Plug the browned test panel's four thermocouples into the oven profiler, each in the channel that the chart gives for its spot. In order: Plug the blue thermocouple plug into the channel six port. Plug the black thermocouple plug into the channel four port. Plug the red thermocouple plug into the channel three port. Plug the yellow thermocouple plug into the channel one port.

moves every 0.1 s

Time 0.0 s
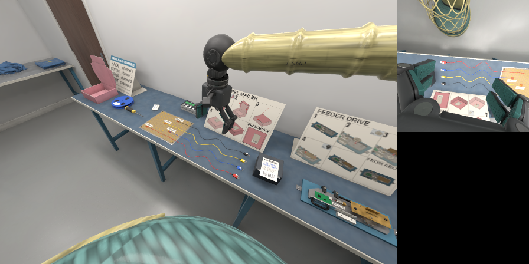C543 R513586352500600500429500570112e612515283 E544543

hold
B500500498
B500500492
B500500484
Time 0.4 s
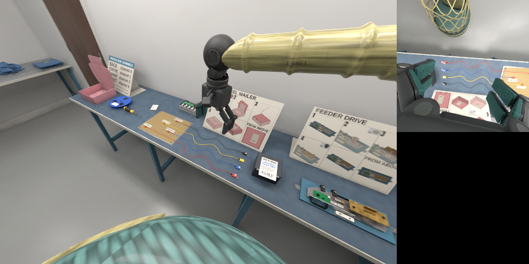C543 R513586352500600500429500570112e611515284 E544543

B500500476
B500500469
B500500461
R501500500 B500500454
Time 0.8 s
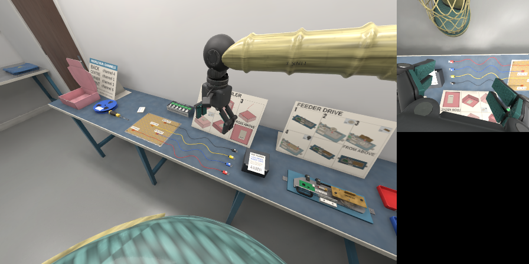C543 R513586352500600500429500570112e610515285 E544543

B500500448
B500500442
B500500436
R500499499 B500500431
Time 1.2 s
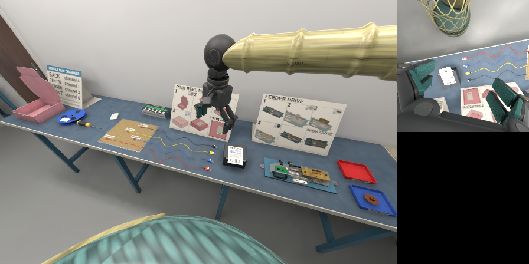C543 R514586352500600500429500570112e610515286 E544543

B500500427
B500500423
B500500420
R500500500 B500500418
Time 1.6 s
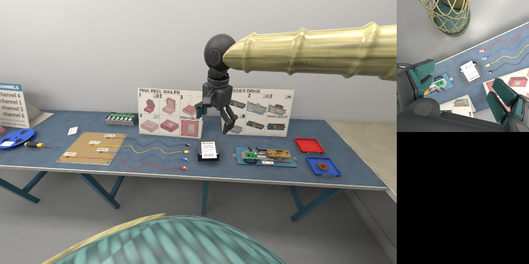C543 R514586352500600500429500570112e610515287 E544543

B500500416
B500500415
R500500499 B500500417
B500500417
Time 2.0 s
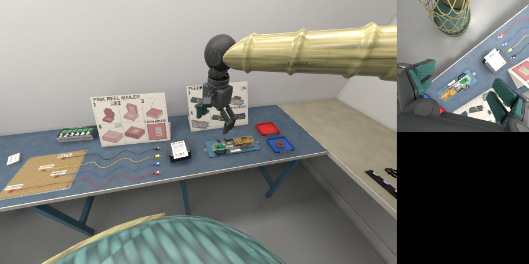C543 R514586352500600500429500570112e610515287 E544543

B500500419
B500500420
B500500423
B500500428
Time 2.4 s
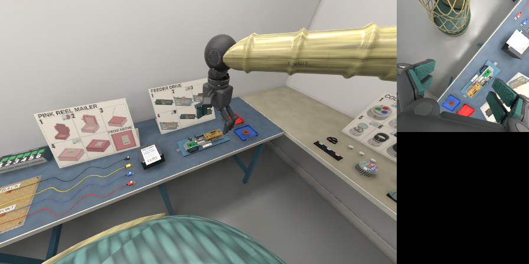C543 R514586352500600500429500570112e610515286 E544543

B500500432
B500500437
B500500443
R499500500 B500500449
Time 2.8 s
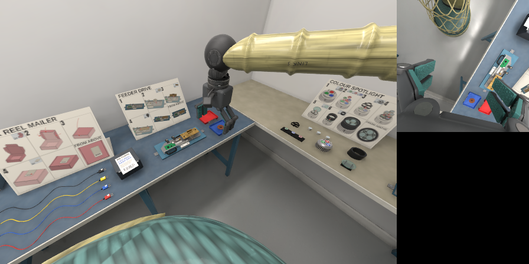C543 R514586352500600500429500570112e611515285 E544543

B500500455
B500500463
B500500470
R499500500 B500500478
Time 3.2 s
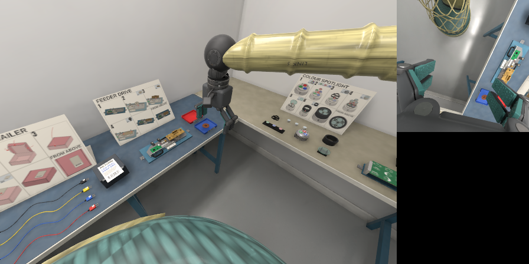C543 R514586352500600500429500570112e611515284 E544543

B500500486
R498500501 B500500493
B497500498
B491500500
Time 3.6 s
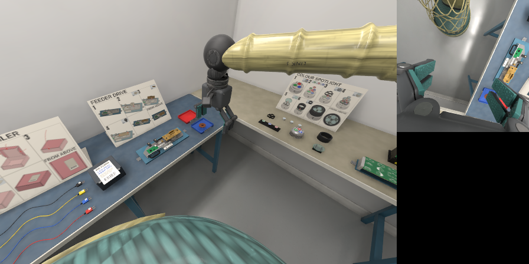C543 R513586352500600500429500570112e612515283 E544543

B483500501
B475500501
B468500500
B462500500
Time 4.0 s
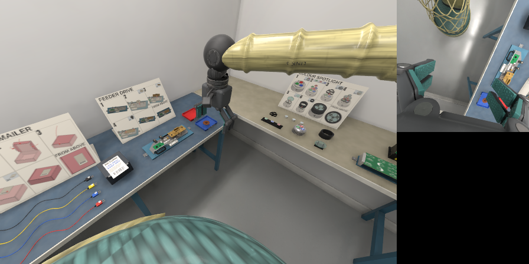C543 R513586352500600500429500570112e613515285 E544543

B455500500
B448500500
B443500499
B439500499
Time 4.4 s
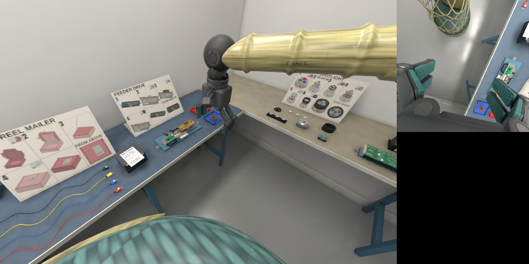C543 R513586352500600500429500570112e614515286 E544543

B435500500
R500500500 B431500500
B430500500
B428500499
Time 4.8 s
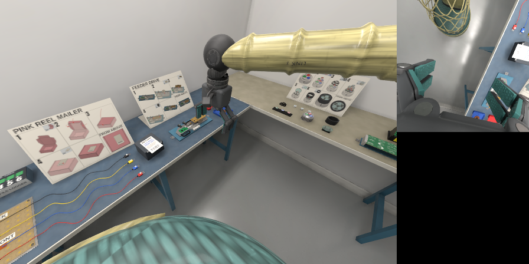C543 R513586352500600500429500570112e614515286 E544543

B427500499
B428500500
B430500500
B431500500
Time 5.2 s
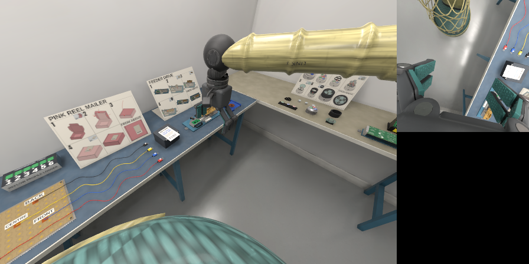C543 R513586352500600500429500570112e614515286 E544543

B434500499
B438500500
B443500500
B447500500
